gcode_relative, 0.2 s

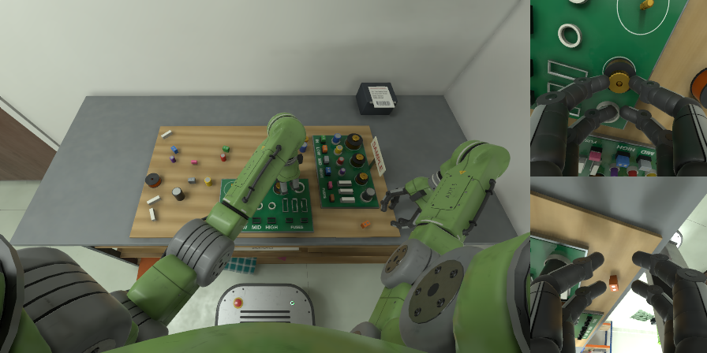R 354 -378 62, -12 32 -94, -93 -36 0, 29, tips 18 -23 147, 18 22 146, -18 22 146, -18 -23 146. L 462 -64 53, 2 -7 -100, 96 29 0, 18, tips 18 17 146, 18 -17 146, -18 -9 143, -18 9 143. Base. Head 0 60. Camera 99 -1 729, 50 0 -87, 0 -100 0

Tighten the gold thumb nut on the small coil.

T1 G91 G1 X0.0 Y0.0 Z0.0 A0.0 B0.0 C0.0 S29.5
T2 G91 G1 X-7.4 Y-0.2 Z-0.2 A0.1 B0.1 C-24.2 S3.5
T2 M100 (thumb) 0.1 4.4 2.7
T2 M100 (index) 0.0 -6.9 3.7
T2 M100 (middle) 0.0 -6.2 3.5
T2 M100 (ring) 0.0 7.4 3.7
